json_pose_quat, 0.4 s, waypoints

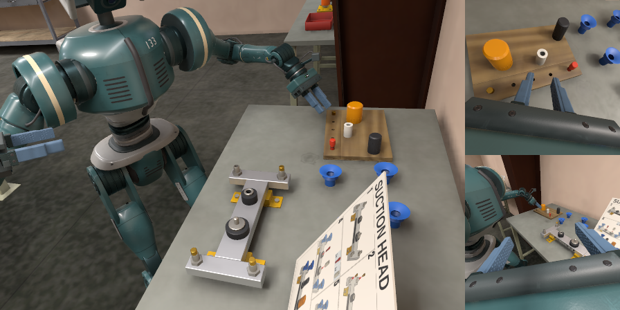R 303 -274 1187, 11 98 -18, 98 -7 20, 110. L 358 469 949, 72 8 -69, 13 -99 2, 31. Base. Camera 984 -350 1500, -67 48 -57, 64 75 -13
{"right": {"position": [0.303, -0.274, 1.187], "rotation": [0.377, -0.518, -0.567, -0.518], "gripper": 0.110}, "left": {"position": [0.358, 0.469, 0.949], "rotation": [0.018, -0.918, -0.061, -0.392], "gripper": 0.031}, "base": [0.000, 0.000, 0.000]}

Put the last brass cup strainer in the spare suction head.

{"left": {"position": [0.320, 0.563, 0.916], "rotation": [0.051, -0.910, -0.136, -0.388]}}
